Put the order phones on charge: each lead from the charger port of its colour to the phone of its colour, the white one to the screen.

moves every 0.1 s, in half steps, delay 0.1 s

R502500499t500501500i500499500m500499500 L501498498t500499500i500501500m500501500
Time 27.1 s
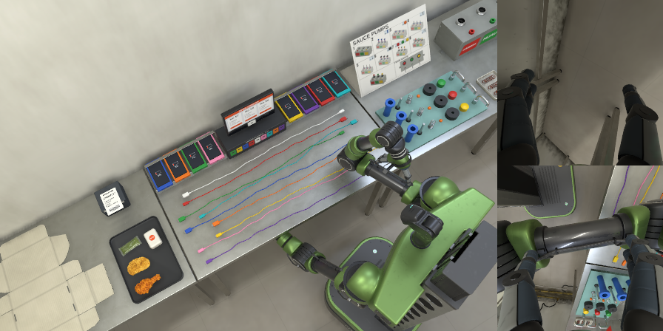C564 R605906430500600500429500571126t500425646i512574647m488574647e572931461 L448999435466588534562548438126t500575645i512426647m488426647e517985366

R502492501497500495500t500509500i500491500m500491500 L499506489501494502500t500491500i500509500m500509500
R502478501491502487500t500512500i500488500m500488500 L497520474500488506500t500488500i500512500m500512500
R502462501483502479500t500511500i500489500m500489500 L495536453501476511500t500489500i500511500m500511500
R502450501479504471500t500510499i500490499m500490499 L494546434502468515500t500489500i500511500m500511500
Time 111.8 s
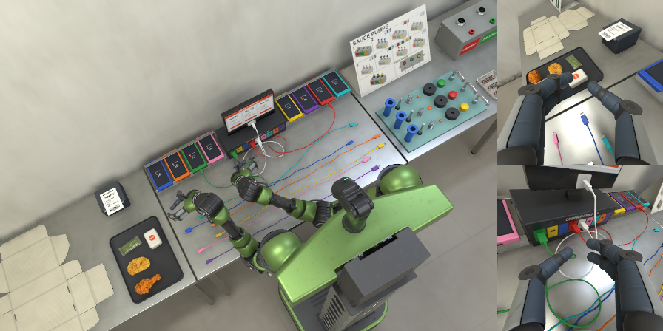C564 R460930462523549584594468493020t500481646i512518646m488517646e538937397 L382916401417553481496529596021t500520645i512482647m488482646e467947357

R618498546500542500500 L557570535498456501500
R618498546500542500500 L557572535498458501500
R618498546501542502500 L557572533498458499500
R620500546501542502500 L555572532498456499500
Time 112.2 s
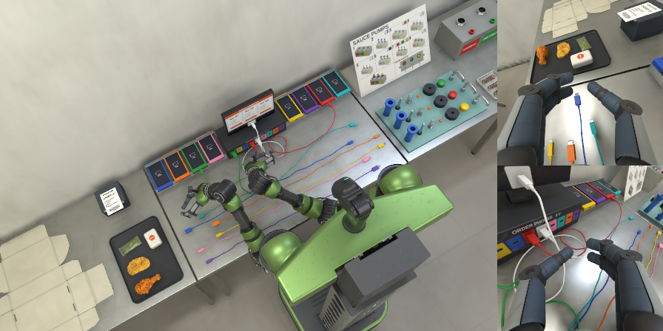C564 R481930470543549576590468470020t500481646i512518646m488517646e544940400 L392929407425552459471530591021t500520645i512482647m488482646e476949358

R620498546501542502500 L555572534500456500500
R619498548500542500500 L553580534500456500500
R619498548500542500500 L550584531498460499500
R620498546502542501500 L539576523498466499500
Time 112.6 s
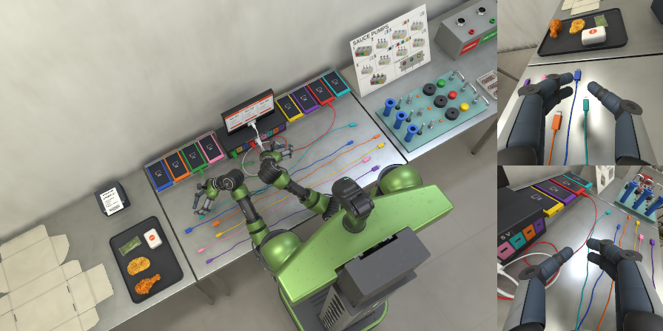C564 R503930478560549563580469448020t500481646i512518646m488517646e550943403 L401943412439552440448531580021t500520645i512482647m488482646e479948362

R620500546501542502500 L529560516500476500500
R620498546501542502500 L519536507500486500500
R618498546501542502500
R620498546500542500500
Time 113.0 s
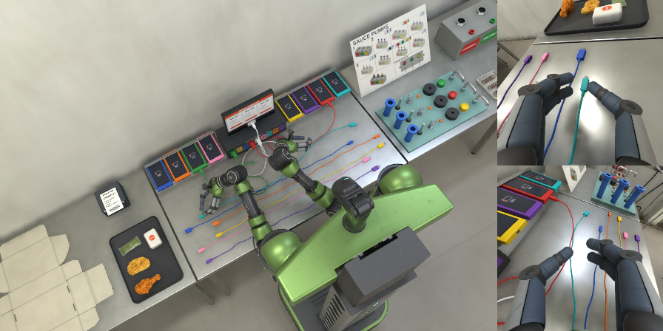C564 R524930486573550546565471429020t500481646i512518646m488517646e555944408 L406953415448551431437532571021t500520645i512482647m488482646e479947366

R619500548500540500500
R619502550502540501500
R616506553502540501500
R607516561501540502500
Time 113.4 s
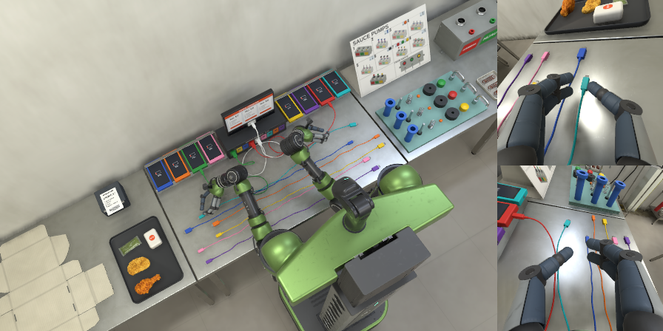C564 R546931494582550527545471415020t500481646i512518646m488517646e560944414 L406953415448551431437532571021t500520645i512482647m488482646e479947366

R598530571501538502500
R583546582501536502500
R571558587500532500500
R565572581500532500500
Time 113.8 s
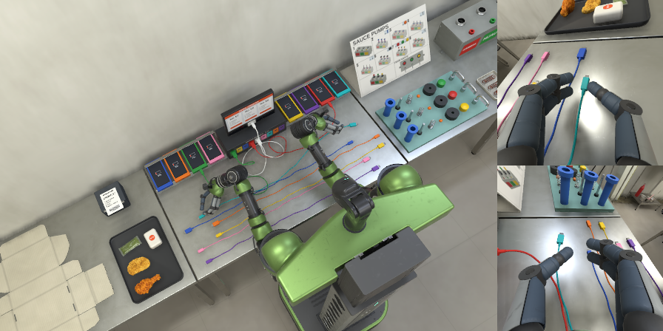C564 R563937507586551506524472407020t500481646i512518646m488517646e564942422 L406953415448551431437532571021t500520645i512482647m488482646e479947366

R560578569501530502500
R551572548501526502500
R539558530501518502500
R523534513502510501500
